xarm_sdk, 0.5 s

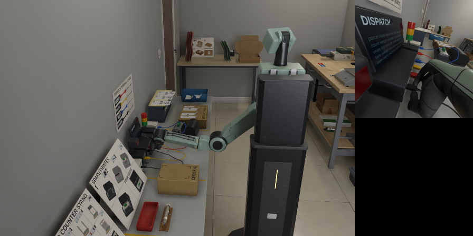R 235 730 30, 7 39 -92, 100 -8 4, 6, tips 19 38 128, 24 71 132, 8 54 76, -13 52 67. Base. Camera -1513 278 1059, 90 14 -40, 14 -99 -3
arm.set_servo_cartesian([234.9, 729.6, 30.4, 177.4, -23.0, 86.2])
arm.set_gripper_position(42)
arm.move_thumb(19.2, 37.5, 128.2)
arm.move_index(24.3, 70.6, 131.5)
arm.move_middle(8.3, 54.1, 76.0)
arm.move_ring(-13.4, 51.9, 67.2)
base.move(0.0, 0.0, 0.0)

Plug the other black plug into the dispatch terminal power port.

arm.set_servo_cartesian([235.3, 722.6, 50.5, 177.4, -23.0, 86.1])
arm.set_gripper_position(95)
arm.move_thumb(21.3, 33.3, 129.3)
arm.move_index(22.1, 83.1, 130.5)
arm.move_middle(8.3, 52.1, 84.0)
arm.move_ring(-13.4, 50.9, 73.2)
base.move(0.1, 0.0, 0.0)
